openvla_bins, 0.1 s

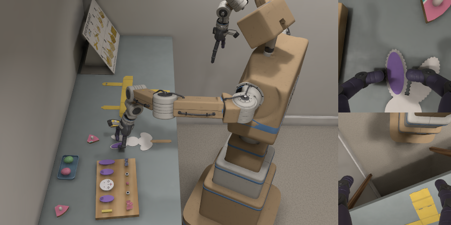R 245 -299 1904, -4 73 68, -43 60 -67, 126, tips 0 -74 146, 0 74 147. L -237 147 1761, -37 74 56, -29 -66 69, 30, tips 0 24 130, 0 -23 130. Base. Camera 1327, 4 -73 -68

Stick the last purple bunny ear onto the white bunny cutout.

128 128 128 128 128 128 255 128 128 128 128 128 128 127 122 119 128 130 130 61 128 128 128 128 128 128 128 128 128
